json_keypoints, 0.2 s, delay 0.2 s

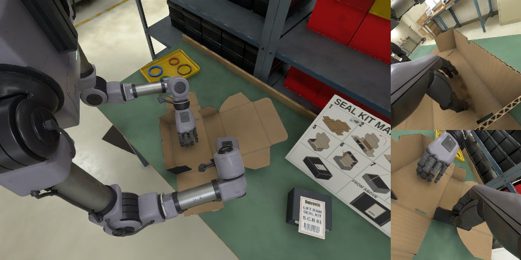R 420 -131 77, 10 -2 -99, 22 98 1, 1, tips 14 39 123, 21 54 126, 5 56 128, -10 43 119, -28 49 110. L 300 37 17, 0 -1 -100, 11 99 -1, 73, tips 15 -3 125, 24 -90 125, 5 -91 125, -15 -91 122, -37 -89 109. Base. Camera 275 -452 841, 8 52 -85, 96 -26 -6
{"right": {"points": [407.4, -129.1, 196.0, 417.3, -141.2, 76.6, 421.8, -120.8, 76.7], "thumb": [14.2, 39.5, 123.4], "index": [21.0, 54.3, 126.0], "middle": [5.0, 56.4, 127.8], "ring": [-10.4, 42.8, 118.9], "little": [-28.4, 48.6, 109.7]}, "left": {"points": [300.1, 37.6, 137.1, 305.6, 82.7, 16.8, 295.3, -9.3, 17.4], "thumb": [14.8, -2.6, 124.6], "index": [24.4, -89.9, 125.2], "middle": [5.0, -90.7, 125.1], "ring": [-14.7, -90.9, 121.9], "little": [-36.9, -89.1, 109.0]}, "base": [0.0, 0.0, 0.000]}

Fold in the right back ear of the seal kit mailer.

{"right": {"points": [406.7, -129.0, 196.4, 415.9, -146.4, 77.0, 422.7, -115.8, 77.2], "thumb": [15.3, 32.0, 123.7], "index": [22.1, 62.0, 125.9], "middle": [5.0, 64.7, 126.6], "ring": [-11.5, 51.5, 120.3], "little": [-30.6, 57.9, 109.6]}, "left": {"points": [298.5, 37.4, 132.0, 303.2, 82.0, 12.0, 292.9, -6.8, 11.9], "thumb": [14.8, -5.7, 124.8], "index": [24.4, -87.9, 125.2], "middle": [5.0, -89.6, 125.1], "ring": [-14.4, -91.2, 121.9], "little": [-37.6, -90.6, 108.5]}}
